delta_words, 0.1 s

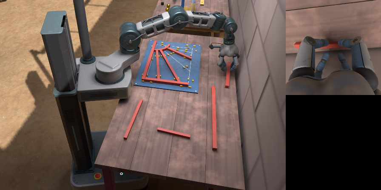R 503 930 1308, 17 98 -5, 87 -13 48, 47, tips 0 -33 157, 33 0 157, 0 33 157, -33 0 157. Base. Camera 980, 0 66 75, 100 0 0

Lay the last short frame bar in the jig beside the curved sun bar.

R down 15 near 1 close 1t500500500i499500500m500499500r500500500
